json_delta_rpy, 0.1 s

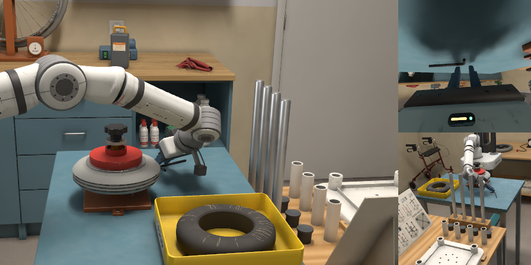R 673 404 26, -38 66 -64, -86 -50 -1, 20. Base. Camera 511 -932 534, 18 94 -30, 98 -18 4

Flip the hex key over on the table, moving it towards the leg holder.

{"arm": {"position": {"x": 0.3, "y": 0.1, "z": 5.1}}}
